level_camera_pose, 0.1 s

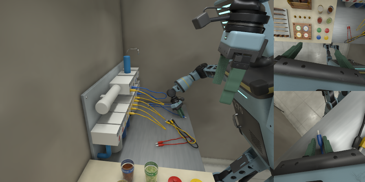R 356 677 1091, 42 84 -34, -64 1 -77, 25. L 193 132 331, -13 99 4, 32 0 95, 110. Base. Camera 693, -1 38 93, 100 3 0
R589669523542584466436501423025 L548533333487599504532500595110 B500500500

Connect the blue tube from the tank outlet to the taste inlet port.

R589669523542584466436501423000
